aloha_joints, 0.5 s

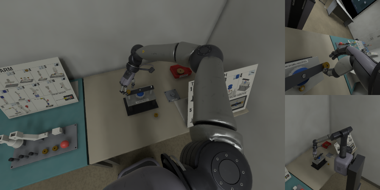R joints 101 39 56 77 145 67 80, 494 -121 195, 1 -1 -100, -42 91 -1, 39, tips 12 13 104, 20 64 105, 6 66 105, -8 35 52. Torso joints 844. Base. Head -24 57. Camera 114 -31 743, 49 -22 -84, -41 -91 0
[1.760, 0.689, 0.978, 1.340, 2.536, 1.171, 1.398, 0.49, 0.012, 0.013, 0.104, 0.020, 0.064, 0.105, 0.006, 0.066, 0.105, -0.008, 0.035, 0.052, 0.844, 0.000, 0.000, 0.000, -0.419, 1.002]

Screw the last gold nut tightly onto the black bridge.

[1.755, 0.507, 0.970, 1.363, 2.203, 1.665, 0.530, 0.47, 0.012, 0.014, 0.104, 0.020, 0.065, 0.105, 0.005, 0.064, 0.105, -0.008, 0.034, 0.055, 0.844, 0.000, 0.000, 0.000, -0.419, 0.999]
